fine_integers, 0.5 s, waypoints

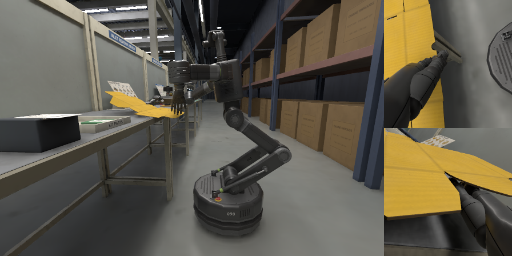R 699 -142 801, 26 50 -83, 38 74 56, 29, tips 56 104 74, 27 143 97, 4 154 102, -17 145 97, -41 124 84. L 314 144 836, -13 35 -93, -33 87 37, 28, tips 55 -104 74, 26 -141 101, 5 -154 102, -17 -145 97, -40 -123 85. Base. Camera 137 1257 938, 10 -98 -18, -99 -10 -2
69896,-14197,80085,6794,27997,8530,2926,5578,10416,7390,2704,14330,9714,423,15355,10184,-1738,14483,9741,-4050,12392,8418,31425,14376,83577,5525,-29713,-5724,2808,5517,-10402,7427,2636,-14051,10073,481,-15369,10218,-1748,-14450,9714,-3974,-12322,8485,0,0,0

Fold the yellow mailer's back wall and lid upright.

69837,-14264,80052,6794,28007,8509,2908,5600,10442,7417,2633,14272,9687,416,15366,10172,-1789,14427,9796,-4064,12431,8408,34016,14201,88869,6145,-29434,-5903,2794,5499,-10444,7471,2642,-14310,9725,393,-15374,10189,-1785,-14514,9761,-3979,-12330,8475,0,-6,1
